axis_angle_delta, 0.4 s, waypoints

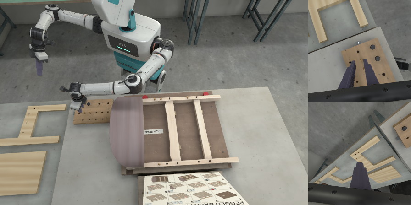R 493 -419 1055, 47 -17 -87, 35 94 0, 0. L 539 -122 912, 8 -26 -96, -95 -31 1, 26. Base. Camera 761 532 1911, -42 -22 -88, -46 89 0

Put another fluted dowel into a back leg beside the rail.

right position: 0.0 0.0 0.0; gripper: 0.0
left position: -0.1 -1.2 -4.1; rotation: -0.07 -0.21 -0.98 1.9
base: 0.0 0.0 0.0
